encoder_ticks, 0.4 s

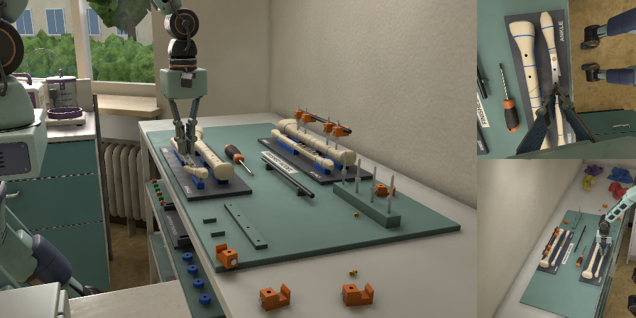R joints -24 24 -15 125 12 33 83, 409 73 82, 0 0 -100, -99 -14 0, 8. Torso joints 348. Base. Camera 190 -914 357, 32 90 -29, 94 -34 0
1776,2318,1877,3472,2180,2418,2987,8,348,0,0,2048

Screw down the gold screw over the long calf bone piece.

1640,2339,1721,3475,2300,2432,3503,6,348,0,0,2048
